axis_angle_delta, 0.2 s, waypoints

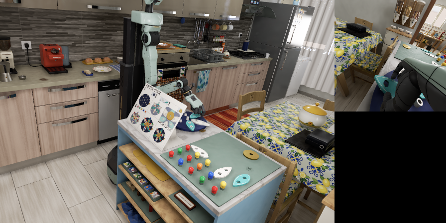R 556 140 49, 0 31 -95, 100 -2 -1, 29, tips 22 24 131, 22 89 131, 8 54 76, -13 52 67. Base. Camera 1628 -1123 812, -68 60 -43, 62 78 11

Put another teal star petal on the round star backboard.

position: 0.0 0.0 -0.2; rotation: 0.11 0.18 -0.98 0.1; gripper: 1.3; thumb: 0.0 0.8 -0.2; index: 0.1 -0.7 -0.2; middle: 0.0 0.0 0.0; ring: 0.0 0.0 0.0
base: 0.0 0.0 0.0
